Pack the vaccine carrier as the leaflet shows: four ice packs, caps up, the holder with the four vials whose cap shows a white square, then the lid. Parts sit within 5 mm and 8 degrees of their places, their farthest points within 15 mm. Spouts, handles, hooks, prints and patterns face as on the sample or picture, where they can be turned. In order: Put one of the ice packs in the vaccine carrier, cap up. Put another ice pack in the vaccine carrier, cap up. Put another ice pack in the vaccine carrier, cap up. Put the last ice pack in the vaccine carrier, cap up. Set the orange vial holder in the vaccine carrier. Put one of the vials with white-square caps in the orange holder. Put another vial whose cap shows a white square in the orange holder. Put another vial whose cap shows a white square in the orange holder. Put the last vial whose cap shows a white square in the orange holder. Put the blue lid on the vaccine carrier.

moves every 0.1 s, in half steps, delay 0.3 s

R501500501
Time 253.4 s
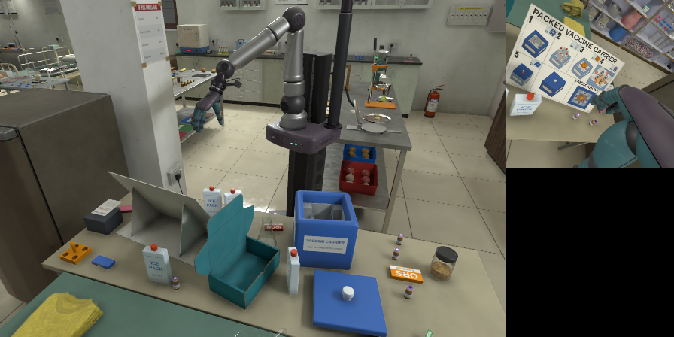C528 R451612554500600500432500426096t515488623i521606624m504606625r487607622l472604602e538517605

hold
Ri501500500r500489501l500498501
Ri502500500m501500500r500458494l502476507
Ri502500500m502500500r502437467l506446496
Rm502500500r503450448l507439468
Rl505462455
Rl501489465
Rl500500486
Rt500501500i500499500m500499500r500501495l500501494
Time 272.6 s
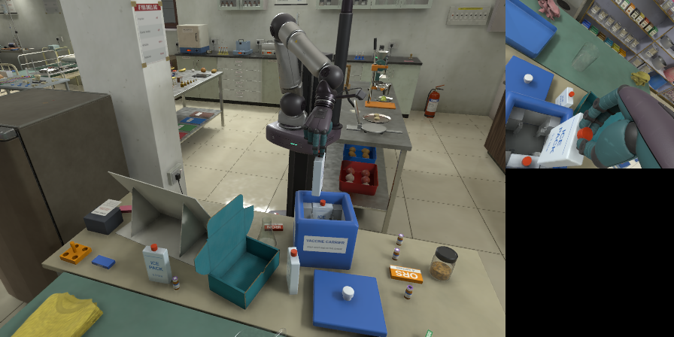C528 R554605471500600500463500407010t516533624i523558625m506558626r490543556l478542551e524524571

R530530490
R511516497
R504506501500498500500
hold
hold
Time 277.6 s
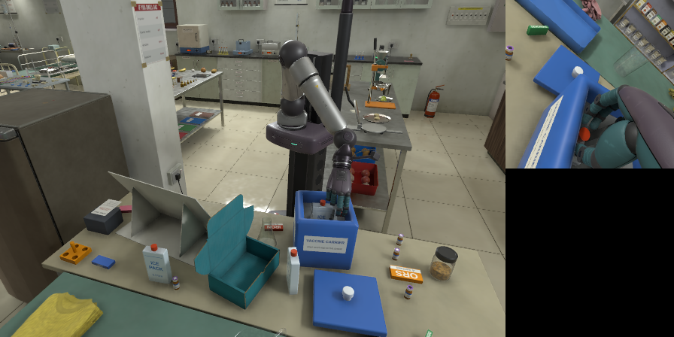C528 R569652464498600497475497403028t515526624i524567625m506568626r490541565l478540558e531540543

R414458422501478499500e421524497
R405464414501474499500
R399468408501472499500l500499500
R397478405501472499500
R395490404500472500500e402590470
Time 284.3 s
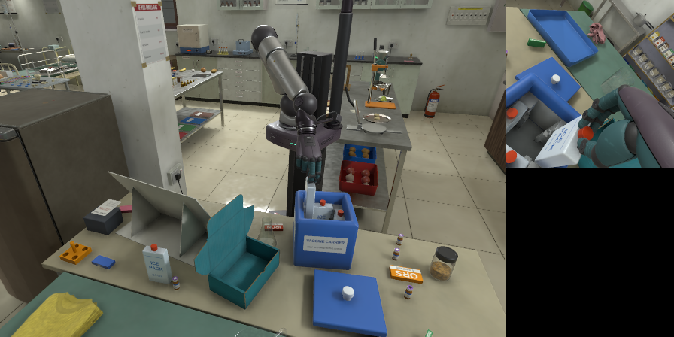C528 R542626468498600497503497400010t515534624i525558625m507560625r490543556l478542551e507531567

R500510503500500503500
R499522504499502504500
R499534504
R499534504e507506482
R499524504
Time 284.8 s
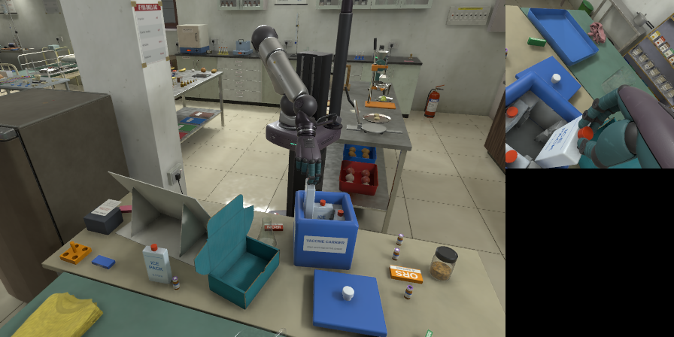C528 R542627468498600497503497400010t515534624i525558625m507560625r490543556l478542551e508531566

hold
hold
R500498503
hold
hold
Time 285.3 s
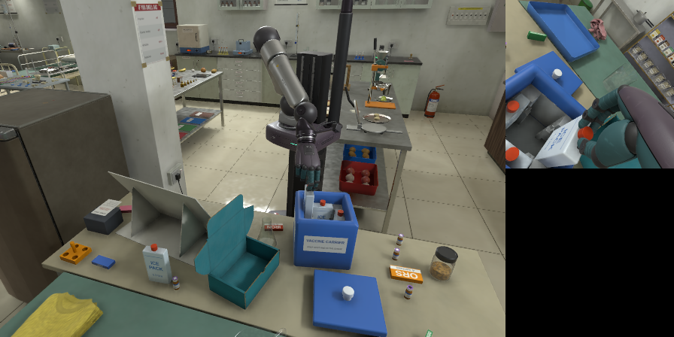C528 R542633468497600497503497400010t515534624i525558625m507560625r490543556l478542551e509532564

R499516501t502517494i497491496m499490495
R500538503t501515495i498492497m499491496
R500564503500500497500t501513496
R500578503t501512496i498493497m499492496
R500586503499500496500i498493498m500493497e507532448
R500588503t501509498i499495499m500495498
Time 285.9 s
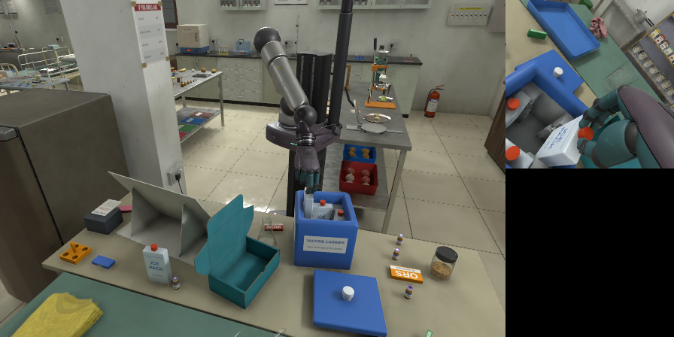C528 R542638468497600497502497400011t515533624i524558625m506559625r490543556l478542551e510533561

R501576504500500497500t500503499i500498499m500498499
R500558503t500499500i500501500m500501500
R500532503t500497500i500503500m500503500
R500514503t500496500i500505500m500505500
Rt500494500i500509500m500508500r500500503l501498502
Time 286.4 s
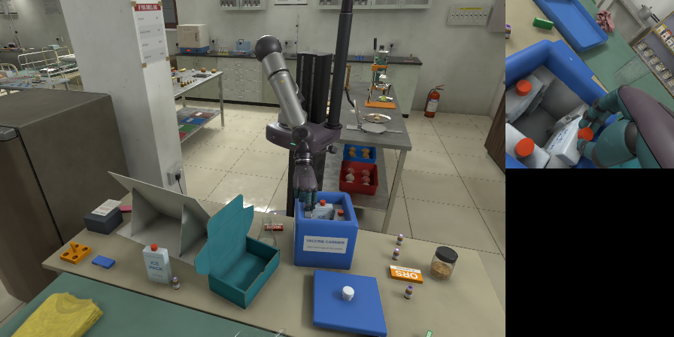C528 R542656468499600497502497400014t515531624i524560625m506561625r490543556l478542551e509540551

Ri500508500m500507500r500499504l501497503
Ri500504500m500503500r500498507l500499504
Rt500495501r500499504l500499503
R500494503r500501503
R499480504t500495501r500500502l500500502
